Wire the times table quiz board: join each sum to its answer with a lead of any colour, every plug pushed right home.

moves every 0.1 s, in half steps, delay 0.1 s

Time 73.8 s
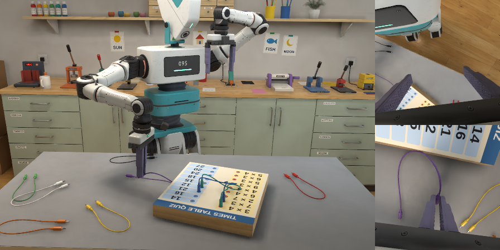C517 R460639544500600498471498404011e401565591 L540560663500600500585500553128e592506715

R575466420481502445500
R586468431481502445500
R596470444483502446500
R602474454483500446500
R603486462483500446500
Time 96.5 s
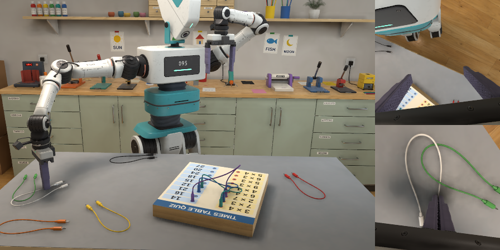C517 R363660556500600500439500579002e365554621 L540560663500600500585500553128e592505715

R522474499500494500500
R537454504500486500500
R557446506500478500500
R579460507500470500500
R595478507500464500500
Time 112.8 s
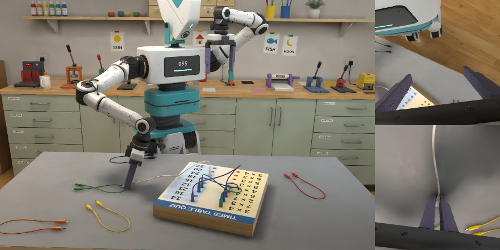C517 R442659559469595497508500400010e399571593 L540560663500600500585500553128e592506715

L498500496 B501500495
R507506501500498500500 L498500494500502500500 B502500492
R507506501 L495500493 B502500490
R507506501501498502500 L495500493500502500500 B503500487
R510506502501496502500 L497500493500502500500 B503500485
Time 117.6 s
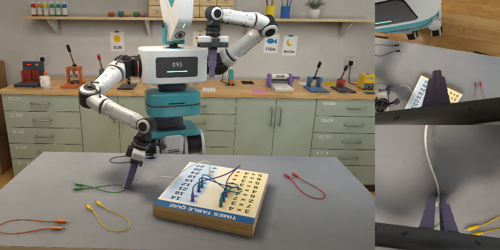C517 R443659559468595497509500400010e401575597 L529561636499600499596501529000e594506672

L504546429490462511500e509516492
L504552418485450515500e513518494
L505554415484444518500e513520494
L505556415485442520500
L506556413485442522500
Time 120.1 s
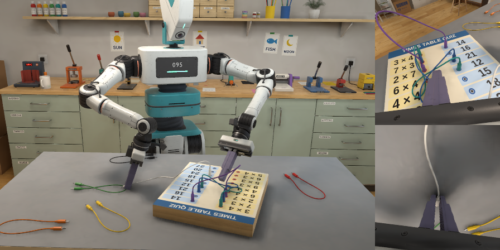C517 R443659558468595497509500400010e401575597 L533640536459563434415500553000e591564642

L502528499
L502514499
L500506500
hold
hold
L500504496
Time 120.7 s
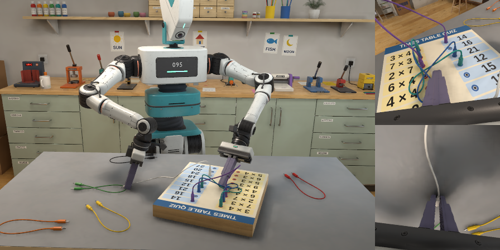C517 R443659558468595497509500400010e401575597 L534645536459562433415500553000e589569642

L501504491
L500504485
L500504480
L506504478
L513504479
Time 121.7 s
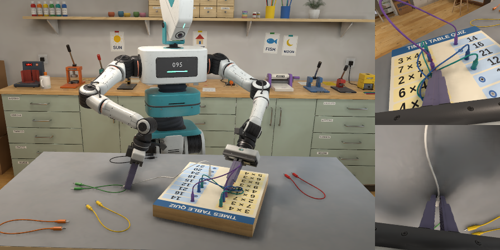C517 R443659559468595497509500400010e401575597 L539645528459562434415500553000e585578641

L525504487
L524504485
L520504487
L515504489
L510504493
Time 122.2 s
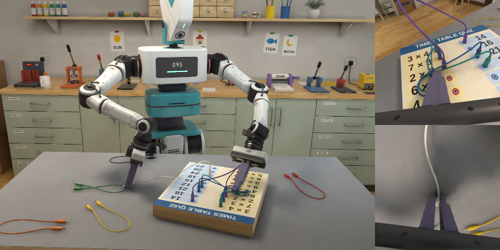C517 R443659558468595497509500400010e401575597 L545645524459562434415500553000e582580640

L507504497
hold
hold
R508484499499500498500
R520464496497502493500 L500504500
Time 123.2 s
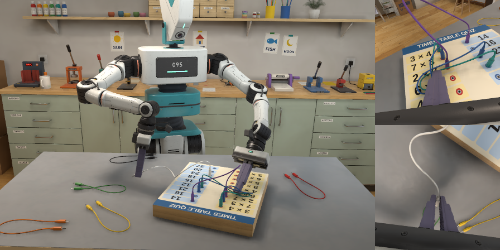C517 R460641556489599490500490401010e401569596 L546645523459562433415500553000e581581640

R611440485487514460500
R612440482490514461500
R611442480490514461500
R610442477491514458500
R609444475491514458500
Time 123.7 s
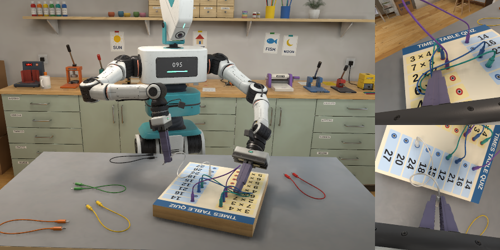C517 R488626552520596479482483403010e405569594 L546645523459562433415500553000e581581640

R609454466493512457500
R611470459493512457500
R609488451493512457500
R610504446494512457500
R599530451496510456500
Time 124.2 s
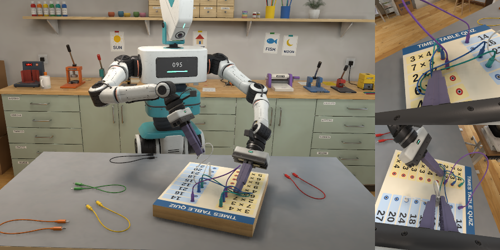C517 R518616541552580469464487408010e416574593 L546645523459562433415500553000e581581640

R584554457495510459500
R564576466497508467500
R545584474498504475500
R528568484498502486500
R513544490498502494500
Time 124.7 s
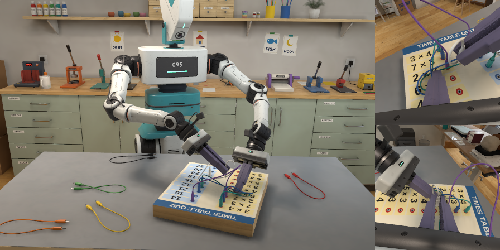C517 R539630531573558463455500411011e428589598 L546645523459562433415500553000e581581640

R505522496
hold
hold
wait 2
R500502500
R500504500
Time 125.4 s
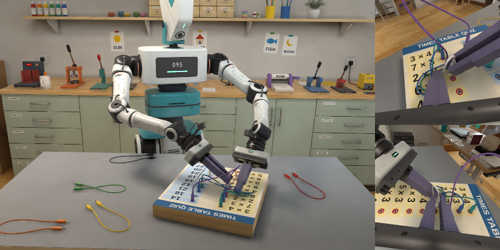C517 R541636530574555462454500411011e431591600 L546645523459562433415500553000e581581640

hold
hold
hold
R499506503
R499510503
R498514501
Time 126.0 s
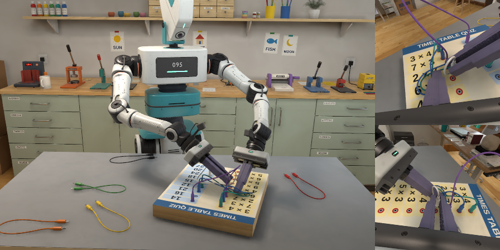C517 R541637530574555462454500411011e431592600 L546645523459562433415500553000e581581640

R500518500
R502520499
R501518497
R499516498
R500514500
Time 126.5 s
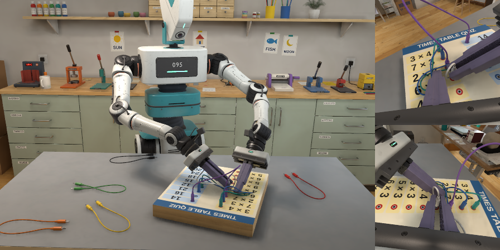C517 R541641530574555462454500411011e432593601 L546645523459562433415500553000e581581640

R500512500
hold
hold
R498520501
R496528502
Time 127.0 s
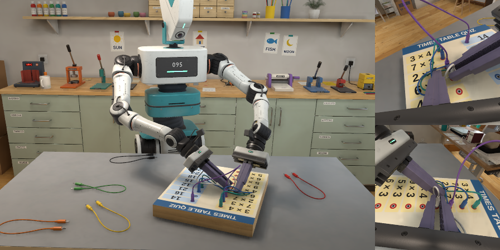C517 R541642530574555461454500411011e433594602 L546645523459562433415500553000e581581640

R494532502
R494540502503500503500
R494538502
hold
hold
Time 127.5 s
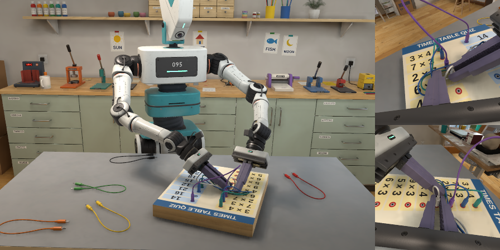C517 R541644530576552461454500411011e433596603 L546645524459562434415500553000e581581640

R493542505503500503500
R492546506500500500500
hold
hold
R493546503508500508500
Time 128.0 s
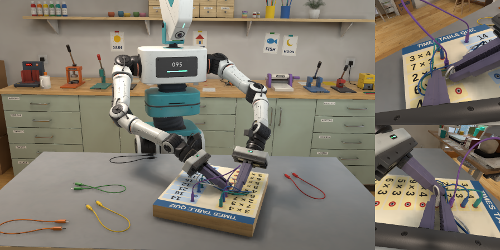C517 R541644530578548459454499411011e432597604 L546645524459562433415500553000e581581640

hold
hold
hold
R494534502507500510500
R496522502507500512500
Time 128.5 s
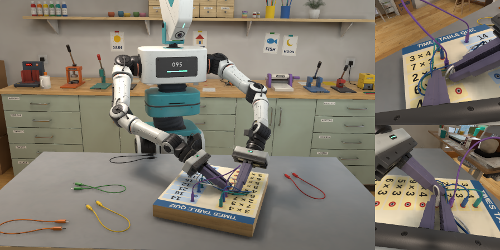C517 R541644530578548460454500411011e432597604 L546645524459562434415500553000e581581640

R498510501507500512500
R498500501507500510500
R498498501
hold
hold
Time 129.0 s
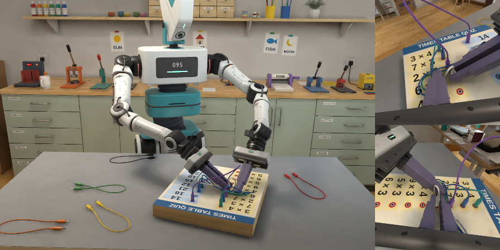C517 R541644530574555462454500411011e433595602 L546645523459562433415500553000e581581640

R498494501
R498490501 L501504502
R499486503 L506504499
R498482501 L514504496
L520504496
L520504496
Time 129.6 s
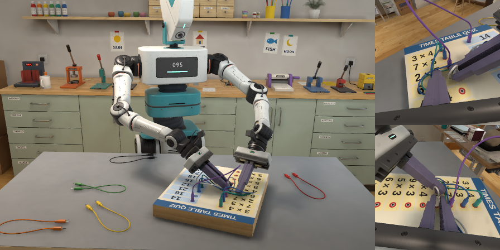C517 R541644530574556462454500411011e433594602 L548645522459562433415500553000e581581639

L518504497
L516504497
R500496500
hold
L500504500
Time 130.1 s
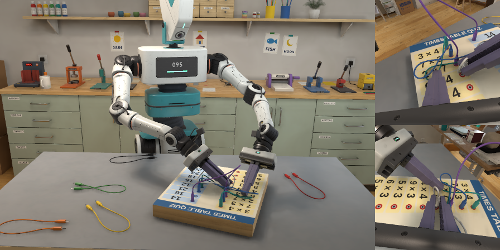C517 R541641530574555462454500411011e432593601 L552645521459562434415500553000e578581638

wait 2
R500498500
R500490500
R500474500
R498460501
R496446500
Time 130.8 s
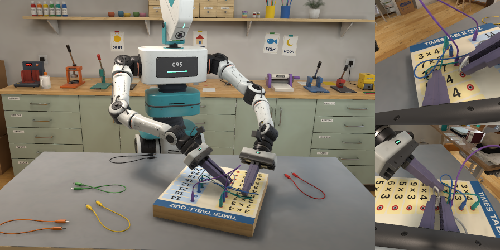C517 R541638530574555462454500411011e431593601 L553645521459562433415500553000e578581638

R496436500
R494432501
R493432503
R488434503
R485442504
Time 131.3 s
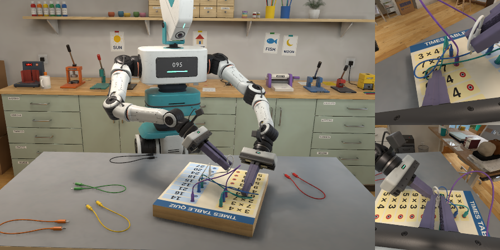C517 R539619531574555462454500411011e425585597 L553645521459562433415500553000e578581638

R487458506
R491474504
R496486500
hold
hold
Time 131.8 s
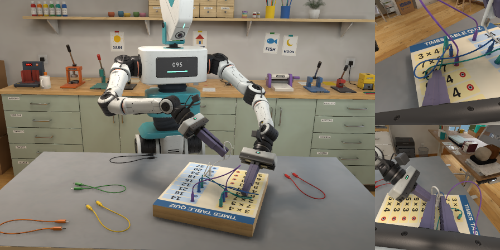C517 R536611532574555462454500411011e422583596 L553645521459562433415500553000e578581638

hold
R500502500
R502492499501500502500
R504472494
R505456491502500504500
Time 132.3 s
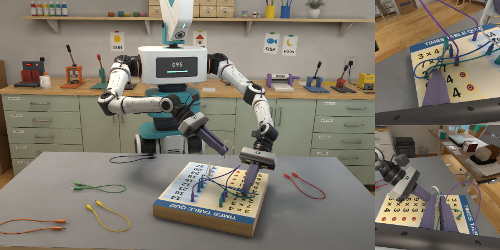C517 R536609531574556462454500411011e423582595 L553645521459562433415500553000e578581638

R506448489502500504500
R506446489502500504500
R505452491
R504466494501500502500
R502484495
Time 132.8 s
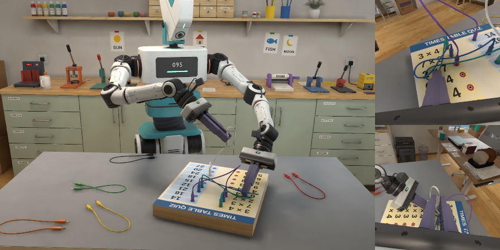C517 R538595528572558463454500411011e427573593 L553645521459562433415500553000e578581638

hold
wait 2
R500502500
R500502500501504502500
R500502500503514503500
R503504501504526505500
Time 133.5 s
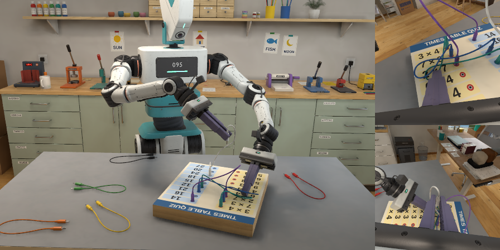C517 R538595528571559462453500412011e428572592 L553645521459562433415500553000e578581638

R503508503505542507500
R503508503502554506500
R503508503499558503500
R504512500497556499500
R504520500494548496500e553502512
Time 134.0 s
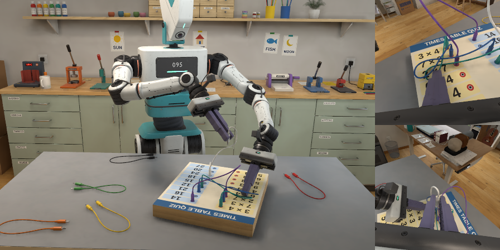C517 R539596529549563439422500437011e436570593 L553645521459562433415500553000e578581638

R505534502493532494500e534498507
R505550502496516495500e514494503
R504564500499502498500e500500500
R504570500500494500500
R503572501502488499500
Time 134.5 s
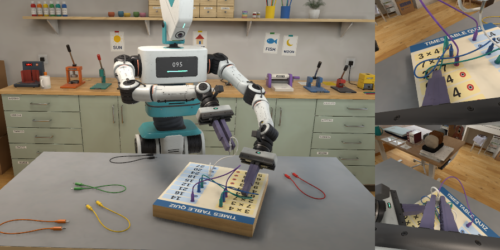C517 R540607530533558426409500459011e444570595 L553645521459562433415500553000e578581638

R502572499502484499500
R501568497500482500500
R502564499500480500500
R500558500500482500500
R499552498500484500500
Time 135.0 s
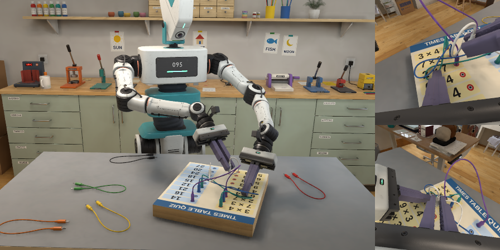C517 R541628530545559433417500444011e438580596 L553645521459562433415500553000e578581638

R499542498500488500500
R500530500500492500500
R500518500
R500508500500498500500
hold
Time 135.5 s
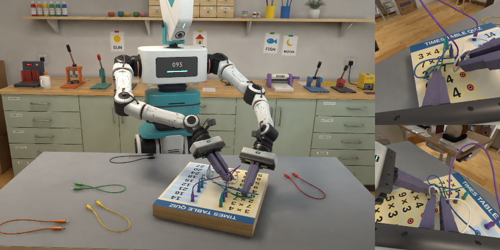C517 R540636529550558436422500438011e437583597 L553645521459562433415500553000e578581638

hold
hold
hold
R501496497
hold
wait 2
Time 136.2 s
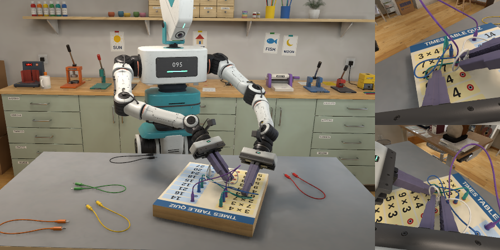C517 R541636529551558437422500438011e437583597 L553645521459562433415500553000e578581638

R500506500
R500512500
R500516500
R500518500
R500520500
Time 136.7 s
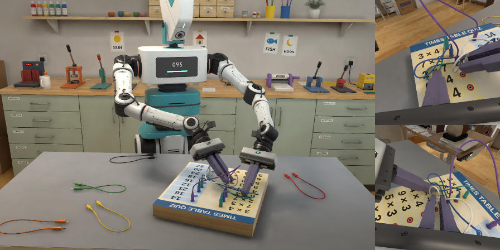C517 R541638529551558437422500438011e437584597 L553645521459562433415500553000e578581638

R500520500
R498518501
R500514500
R500510500
R500508500503500501500
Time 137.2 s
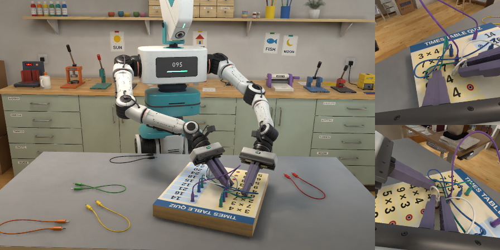C517 R541642529551558436422500438011e438586599 L553645521459562433415500553000e578581638

hold
hold
R498516501
R499526503
R497532503
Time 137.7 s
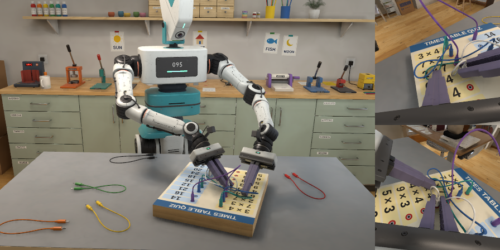C517 R541643529551558436422500437011e438587599 L553645521459562433415500553000e578581638

R497538503
R497536503
hold
hold
R497522503e503494497
R497514503
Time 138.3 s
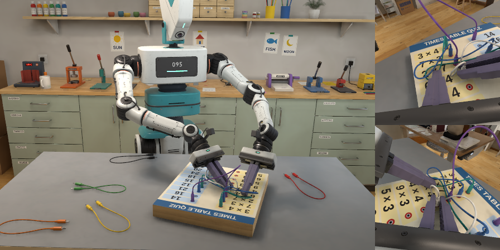C517 R541645529552557436422500438011e438588599 L552645522459562433415500553000e578582638

R499506503
R501498502
R501496502
hold
hold
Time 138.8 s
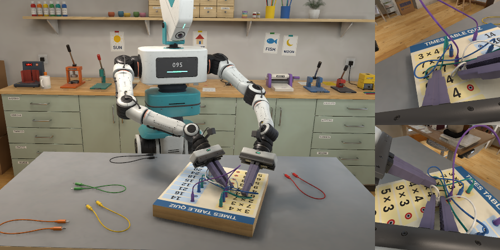C517 R541645529551559437422500438011e439587599 L553645521459562433415500553000e578582638

R499496503500500500510
hold
hold
hold
hold
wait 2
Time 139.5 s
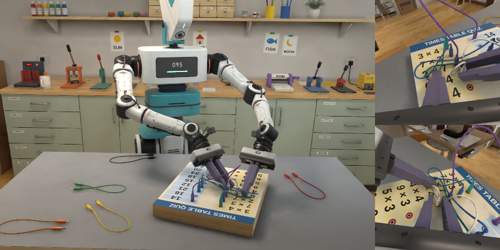C517 R541644530551559437422500438021e438586599 L552645521459562433415500553000e578581638

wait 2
R495492504
R490482511
R481466521
R475450533501498502507
R467434540503498507500
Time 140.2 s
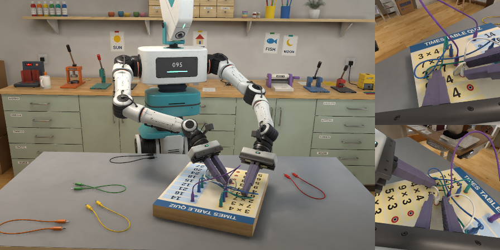C517 R538640532551559437422500438021e434585597 L552645521459562433415500553000e578582638

R461428547506498515500
R451438563513496525500e469434478
R439456576516494532500e471434482
R426478586517494534500e471448488
R416498588518494536500
